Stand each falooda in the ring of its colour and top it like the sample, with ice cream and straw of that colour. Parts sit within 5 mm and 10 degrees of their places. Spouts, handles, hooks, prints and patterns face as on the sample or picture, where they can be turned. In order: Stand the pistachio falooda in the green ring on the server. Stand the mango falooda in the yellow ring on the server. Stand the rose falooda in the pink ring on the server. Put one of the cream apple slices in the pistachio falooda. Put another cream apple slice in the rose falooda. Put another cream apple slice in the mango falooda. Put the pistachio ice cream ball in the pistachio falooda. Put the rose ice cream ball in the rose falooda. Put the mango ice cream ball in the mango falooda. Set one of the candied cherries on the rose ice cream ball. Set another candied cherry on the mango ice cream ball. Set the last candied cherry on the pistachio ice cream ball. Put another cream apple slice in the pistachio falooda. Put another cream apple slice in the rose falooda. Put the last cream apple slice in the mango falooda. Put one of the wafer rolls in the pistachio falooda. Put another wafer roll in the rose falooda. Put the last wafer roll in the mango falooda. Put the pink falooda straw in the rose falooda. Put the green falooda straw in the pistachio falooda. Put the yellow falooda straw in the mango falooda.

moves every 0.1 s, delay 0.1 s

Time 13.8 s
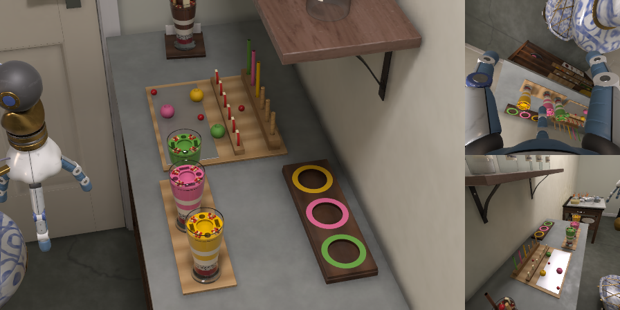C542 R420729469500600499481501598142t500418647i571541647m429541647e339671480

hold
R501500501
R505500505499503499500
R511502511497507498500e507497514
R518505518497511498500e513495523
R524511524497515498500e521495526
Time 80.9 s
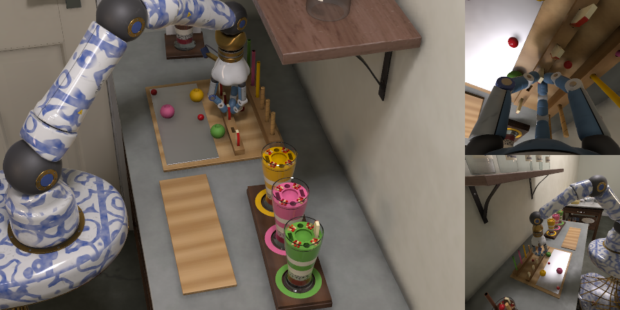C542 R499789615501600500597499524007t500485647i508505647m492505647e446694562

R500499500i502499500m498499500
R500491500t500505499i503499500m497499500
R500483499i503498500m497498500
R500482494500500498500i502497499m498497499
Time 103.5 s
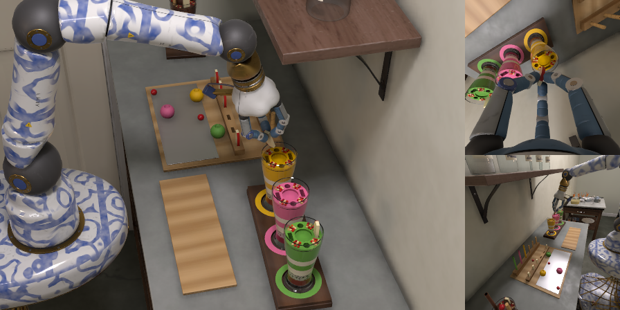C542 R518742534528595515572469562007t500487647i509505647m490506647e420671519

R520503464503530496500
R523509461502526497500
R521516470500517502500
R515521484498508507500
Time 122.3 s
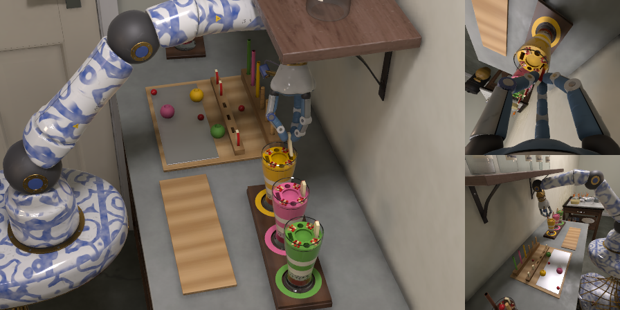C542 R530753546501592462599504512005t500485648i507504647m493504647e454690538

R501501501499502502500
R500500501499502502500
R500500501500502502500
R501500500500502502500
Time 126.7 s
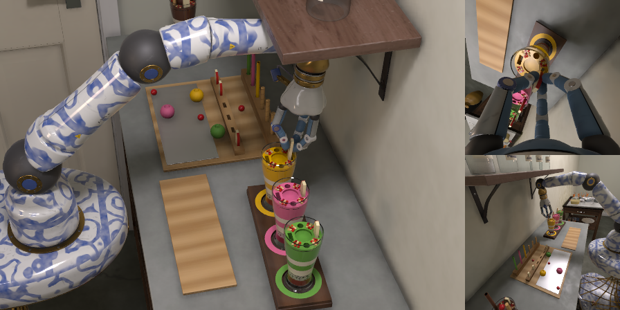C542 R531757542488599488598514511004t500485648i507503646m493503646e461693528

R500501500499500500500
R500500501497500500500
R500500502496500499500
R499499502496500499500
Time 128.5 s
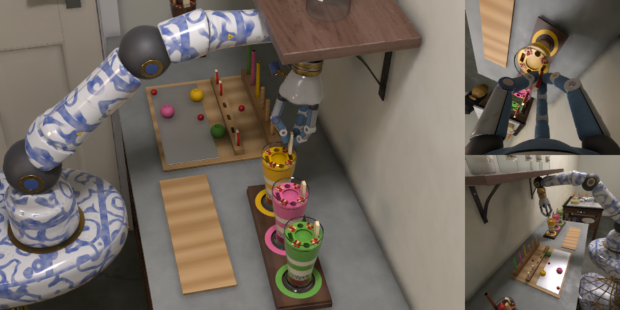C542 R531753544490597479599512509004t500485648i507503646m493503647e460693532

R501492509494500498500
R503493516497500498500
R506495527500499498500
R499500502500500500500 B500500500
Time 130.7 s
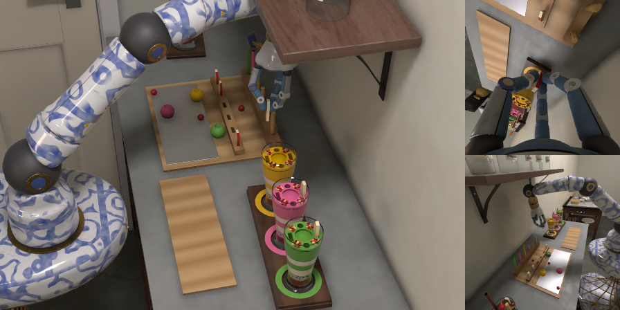C542 R521759578492597475599511509004t500485648i507503646m493503647e458697549

hold
hold
R500502500e501503499
R500509500e501510499
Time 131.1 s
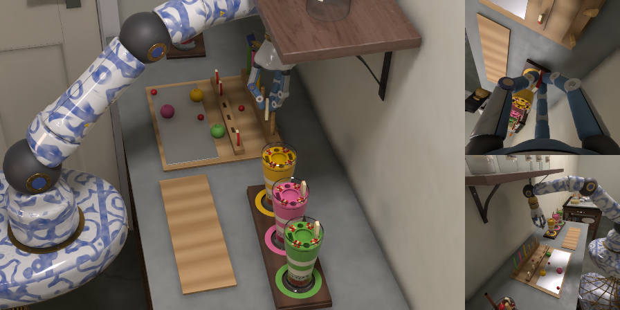C542 R520759579491597476599511509004t500485648i507503646m493503647e458697549

R500517499e500517499
R500522499e500521500
R500524500e500521500
R500523500e500520500
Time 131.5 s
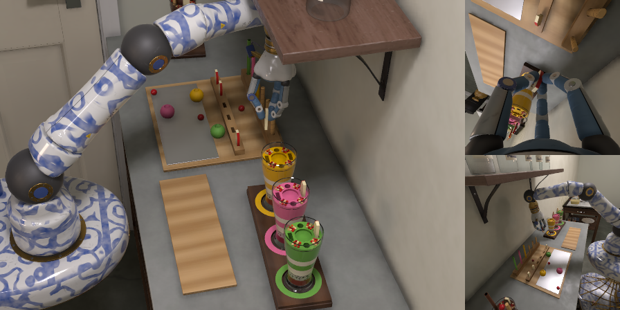C542 R520768579491597476599511509004t500485648i507503646m493503647e458703548

R500517500e500520500
R500508500e500515500
hold
R500500499
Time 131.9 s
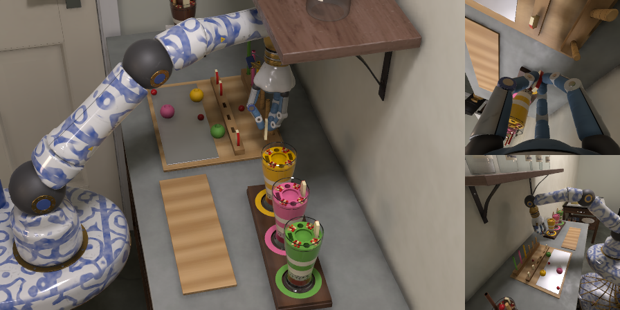C542 R520774579491597476599511509004t500485648i507503646m493503647e458712548

hold
hold
R494499508501500500500
R488498518503500501500
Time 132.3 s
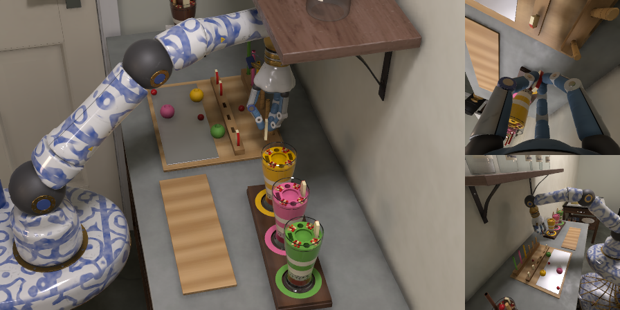C542 R520774579491597477599511509004t500485648i507503646m493503647e458712548

R482497531508500502500
R478496541514500503500
R474496546518501503500
R472499547520501504500
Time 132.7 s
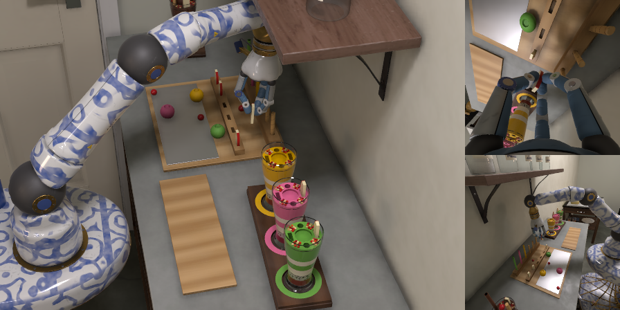C542 R512773595489599491599512510004t500485648i507503646m493503647e456710550

R473508542519500504500
R476517535516500503500
R483518524510500502500
R491516513505500501500
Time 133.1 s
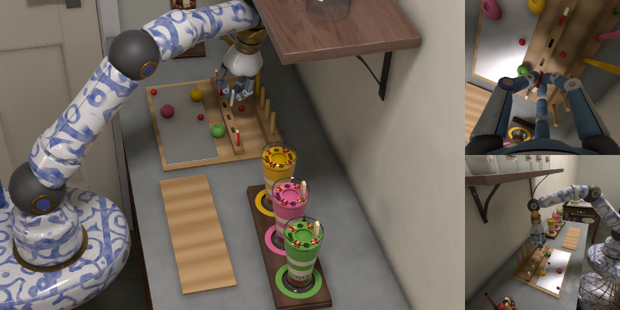C542 R501777612484598515598514513004t500485648i507503646m493503647e452706547

R496517506
R499517501
R500512499
R500506499
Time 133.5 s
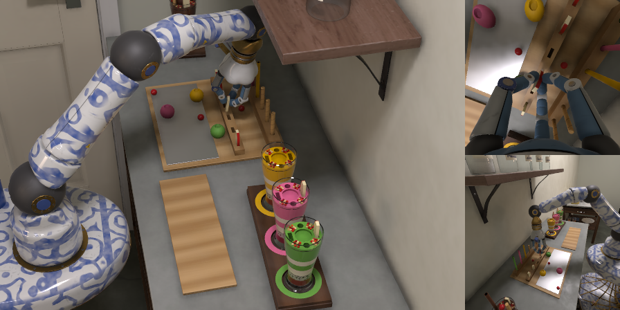C542 R499784615483597518598514514004t500485648i507503646m493503647e453706548

R500502500
hold
hold
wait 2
R500501499
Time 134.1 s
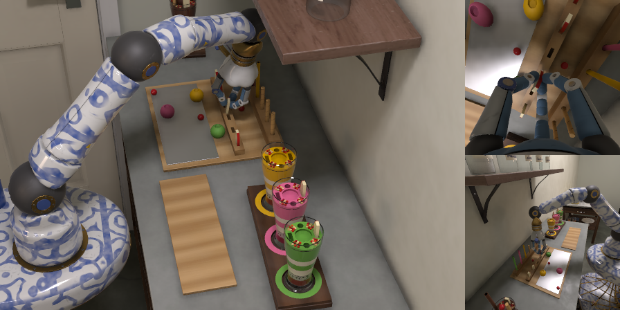C542 R499785615483597518598514514004t500485648i507503646m493503647e453707548

R500503499
R500505500
R500505500
hold
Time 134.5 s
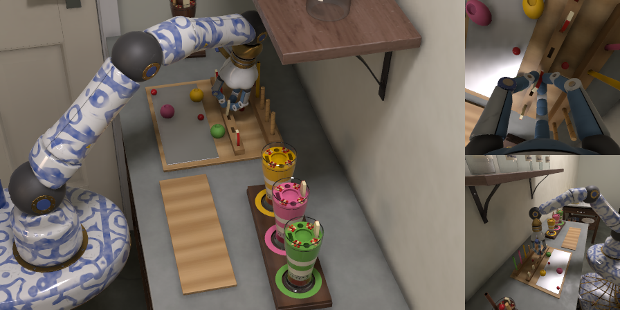C542 R499787615483597518598514514004t500485648i507503646m493503647e454707548

R500501500
hold
hold
hold
R500502499
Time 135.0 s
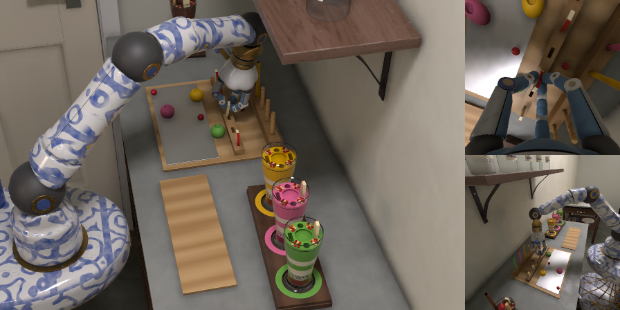C542 R499788615483597518598514514004t500485648i507503646m493503647e454707548

R500505499
R500506499
R500505499
R500505499
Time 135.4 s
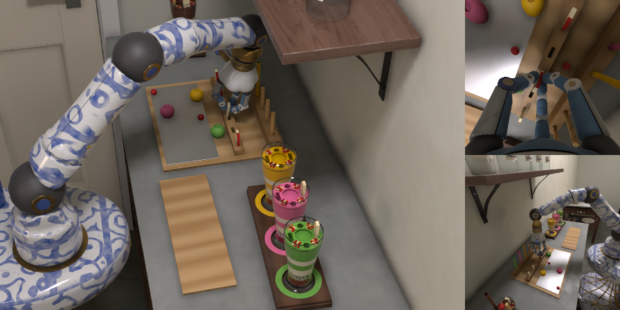C542 R499789615483597518598514514004t500485648i507503646m493503646e454707548

Ri499501500
hold
Ri498501500
Ri497500500
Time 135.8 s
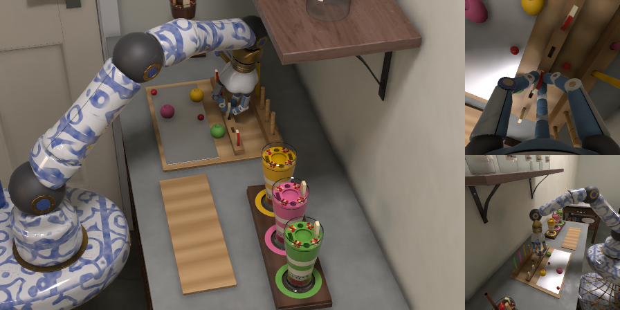C542 R499790614483597518598514514004t500485648i507505647m494503646e454707548

R500499500i498499500
R500496501i499499499
R499495501
R499494501i501498499
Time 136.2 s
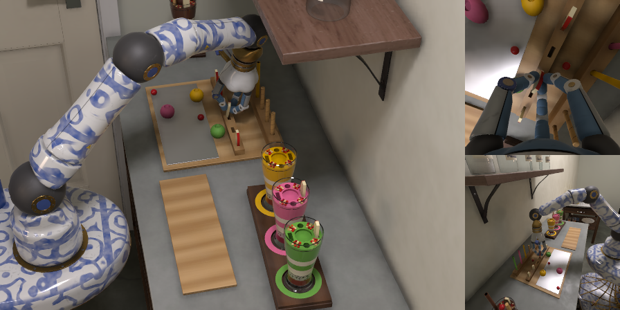C542 R499789615483597518598514514005t500485648i507505647m493503647e454707548

R500493501i500496499
R500493500i500495499
R500495500i498495499
R500497500i498496498
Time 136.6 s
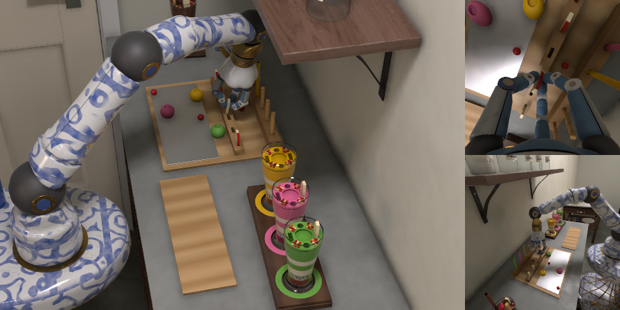C542 R499786615483597518598514514005t500485648i508504647m493503647e453707548

Ri497496498
hold
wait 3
R500500500499501500500
R500500500498502500500
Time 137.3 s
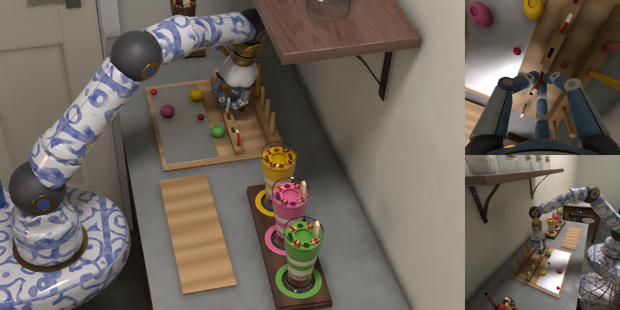C542 R499785615483597518598514514004t500485648i507504647m493503647e453707548

R500501501498502500500
R499501501498501500500
R499501501498501500500
R499501500498501500500
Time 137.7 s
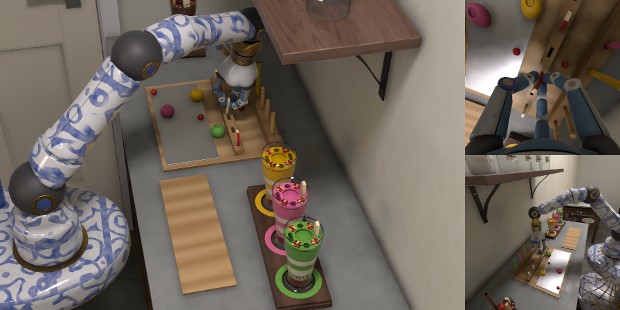C542 R499786615484597515598515511004t500485648i507504647m493503647e453707549

R500502500
R500503500499501500500
R500504500
R500504500
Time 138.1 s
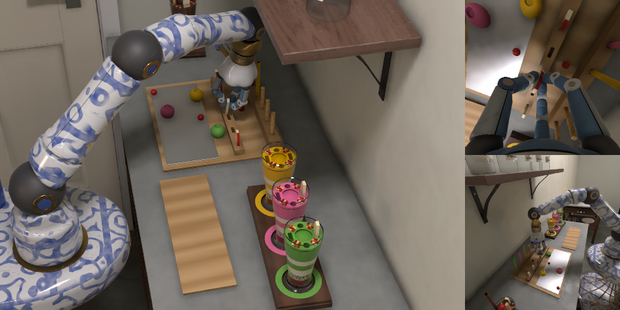C542 R499787615484598513598515509004t500485648i507504647m493503647e453708550

R500503500
hold
hold
hold
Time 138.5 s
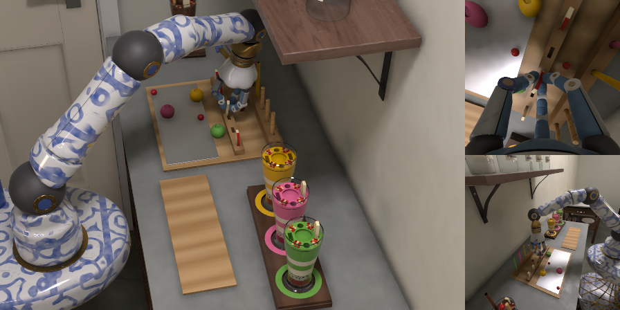C542 R499788615484598513598515509004t500485648i507504647m493503647e453708550

R500500500
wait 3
R500503499
R500506498
R501505498
R501503499
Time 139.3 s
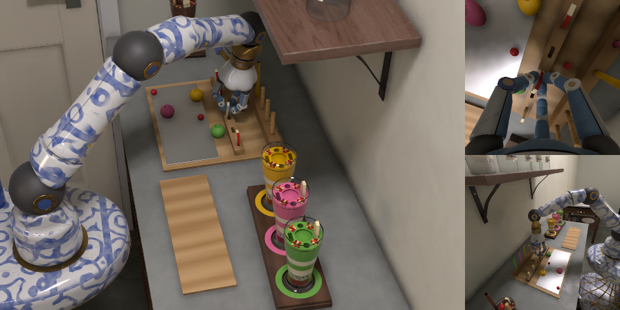C542 R499789615484598513598515509004t500485648i508504647m493503646e454708550

hold
hold
hold
R499499500
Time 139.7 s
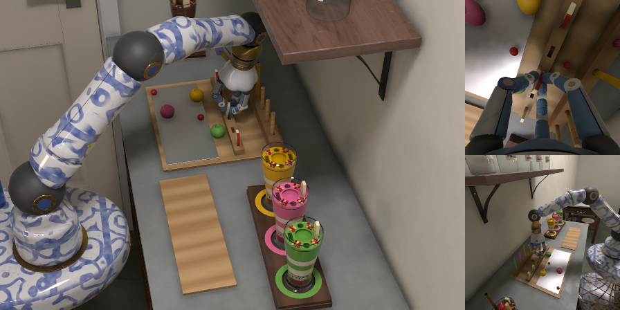C542 R499790615484598513598515509004t500485648i508503647m493502646e454708550

R499495501
R499493501
R500491501
R500493501
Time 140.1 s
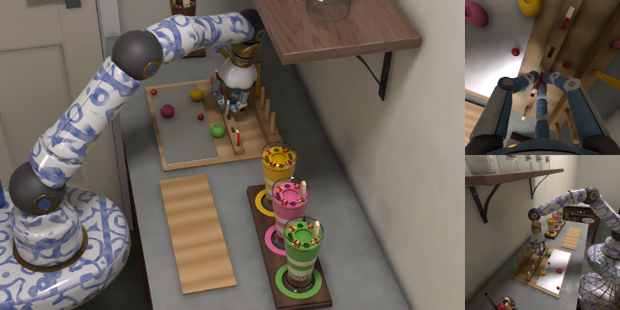C542 R499788615484598513598515509004t500485648i507503647m493502646e453708550

R500496500
hold
hold
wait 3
R500500500499499500500
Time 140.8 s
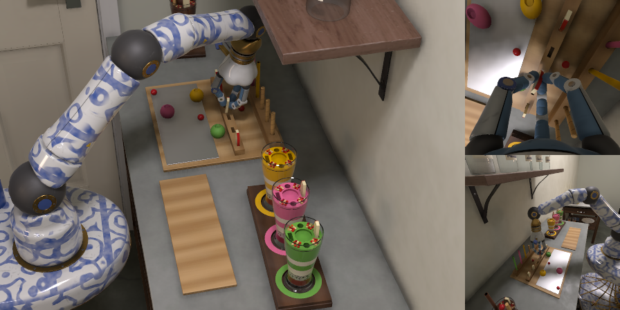C542 R499786615484598513598515509004t500485648i507503647m493502646e453707550

R501501501499498500500
R501501501498498500500
R501501500498498500500
R500502500499498499500
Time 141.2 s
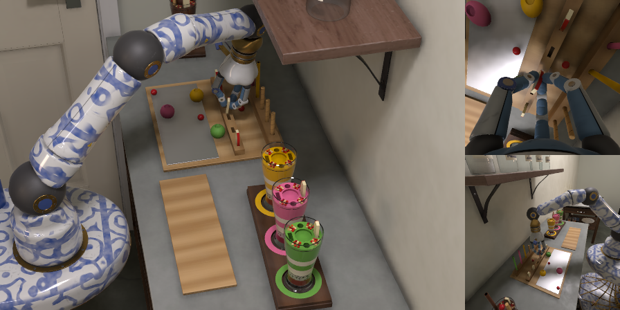C542 R499786615484598511598515511004t500485648i507503647m493502646e454709551

R500503500
R500504500
R500504500
R500503500
